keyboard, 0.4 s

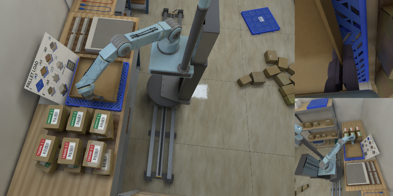R -369 1311 546, 0 100 0, -12 0 -99, 2. Base. Camera 1391, 0 92 39, 100 0 0

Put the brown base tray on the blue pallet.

> f24 s1 x2
